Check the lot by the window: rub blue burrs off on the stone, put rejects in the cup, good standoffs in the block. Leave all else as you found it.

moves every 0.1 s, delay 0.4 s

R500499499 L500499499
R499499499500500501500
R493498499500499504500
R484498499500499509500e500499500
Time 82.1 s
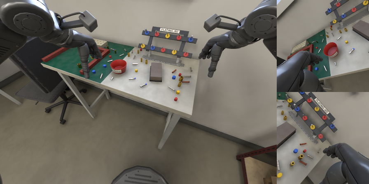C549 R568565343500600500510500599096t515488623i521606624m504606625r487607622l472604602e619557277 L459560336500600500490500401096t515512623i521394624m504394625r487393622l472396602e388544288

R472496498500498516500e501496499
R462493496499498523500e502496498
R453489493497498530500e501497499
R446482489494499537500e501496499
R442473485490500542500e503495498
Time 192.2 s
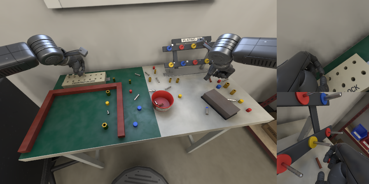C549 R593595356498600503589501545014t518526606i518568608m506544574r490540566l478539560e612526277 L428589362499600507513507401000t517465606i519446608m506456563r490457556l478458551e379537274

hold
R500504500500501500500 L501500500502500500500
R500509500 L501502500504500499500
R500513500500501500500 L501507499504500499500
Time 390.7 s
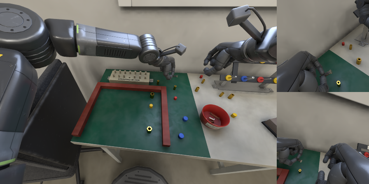C549 R561562333468594515533496594011t518528606i518566608m507544574r490540566l479539559e628523252 L541588351535592483454501411000t518464606i519446608m506455563r490459556l478458551e437523309

R450507510503494511500 L465490491497490488500
R462509508503496508500 L478492494499494492500
R477510504 L491496497499497496500
R488508502 L498498499
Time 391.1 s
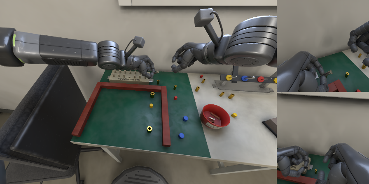C549 R530563339444581516520495598011t518528606i518566608m507544574r490540566l479539559e620522267 L515579345566574487480501402000t517464606i519446608m506455563r490457556l478458551e407525299

R496503500 L501499499
hold
R500499499
hold
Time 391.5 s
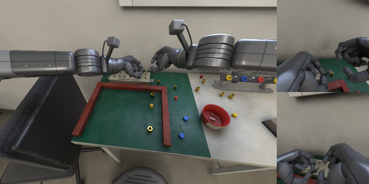C549 R513566343434574514515494599011t518528606i518566608m507544574r490540566l479539559e613527278 L505576343576564493490500400000t517464606i519446608m506455563r490457556l478458551e395532292

R500499499
hold
hold
R502499499 L501500499
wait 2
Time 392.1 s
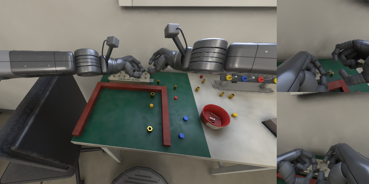C549 R511568343434573515515494599011t518528606i518566608m507544574r490540566l479539559e612528279 L505576343576564493490500400000t517464606i519446608m506455563r490457556l478458551e395532292

hold
R497503498502502500500
R494506498504503500500 Lt501495499i502506496
R491509498504503500500e492505509
R490509499503503500500t500503500i500498500
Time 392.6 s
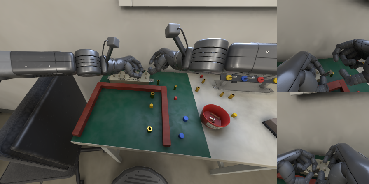C549 R512568343434573515515494599011t518528606i518566608m507544574r490540566l479539559e612528279 L506576343576564493490500400000t517464606i519446608m506455563r490457556l478458551e395533292

R491509499t500505500i500495500
R493507500
R497503500i500495500
Ri501495500
